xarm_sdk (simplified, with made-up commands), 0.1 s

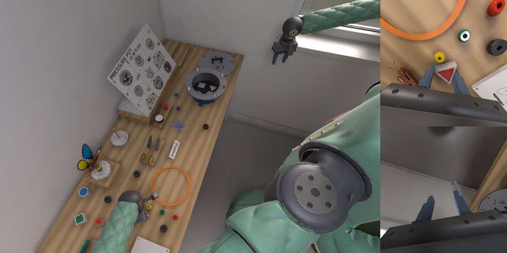R 585 -442 179, 0 0 -100, 45 89 0, 47. L 420 570 24, 1 0 -100, -92 39 -1, 42. Base. Camera 125 475 1073, 42 -28 -86, -61 -79 -4
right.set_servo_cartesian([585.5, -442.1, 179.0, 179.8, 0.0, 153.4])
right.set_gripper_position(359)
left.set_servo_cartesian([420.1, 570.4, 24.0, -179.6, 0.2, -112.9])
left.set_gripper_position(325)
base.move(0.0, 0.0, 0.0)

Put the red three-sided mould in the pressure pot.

right.set_servo_cartesian([585.9, -442.0, 178.8, 179.8, 0.1, 153.4])
left.set_servo_cartesian([420.2, 570.8, 33.4, -179.6, 0.2, -112.9])
left.set_gripper_position(280)
base.move(0.1, 0.0, 0.0)
